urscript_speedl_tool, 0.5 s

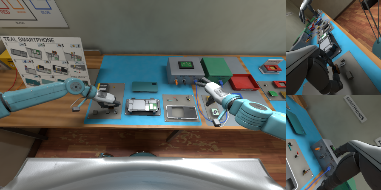R 295 460 296, 6 90 44, -36 -39 85, 96, tips 15 -12 123, 21 106 124, 4 106 125. L -174 561 272, 3 100 1, -100 3 -9, 13, tips 17 -27 107, 18 -66 108, 6 -44 65. Base. Head 0 58. Camera 587, 0 85 53, 100 0 0

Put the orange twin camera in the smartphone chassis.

speedl(in_tool([0.000, 0.000, 0.000, 0.00, 0.00, 0.00]), a=5) # right
rq_move(0) # right
set_thumb([0.000, 0.000, 0.000]) # right
set_index([0.000, 0.000, 0.000]) # right
set_middle([0.000, 0.000, 0.000]) # right
speedl(in_tool([-0.011, -0.220, -0.037, 0.00, 0.01, 0.09]), a=5) # left
rq_move(255) # left
set_thumb([0.000, 0.000, 0.000]) # left
set_index([0.000, 0.000, 0.000]) # left
set_middle([0.000, 0.000, 0.000]) # left
set_base([0.000, 0.000, 0.000])
set_head([0.00, 0.00])
